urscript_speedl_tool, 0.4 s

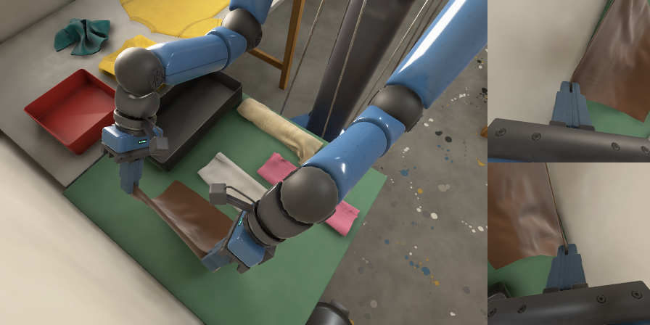R -221 514 221, -25 80 -55, -57 -58 -58, 2. L -49 514 79, -63 73 -26, 29 53 80, 2. Base. Camera 1503, 1 88 47, 100 -1 0

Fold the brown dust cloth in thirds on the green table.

speedl(in_tool([-0.001, 0.001, 0.006, 0.00, 0.00, 0.00]), a=5) # right
rq_move(247) # right
speedl(in_tool([-0.002, -0.001, 0.004, 0.00, 0.00, 0.00]), a=5) # left
rq_move(247) # left
set_base([0.000, 0.000, 0.000])
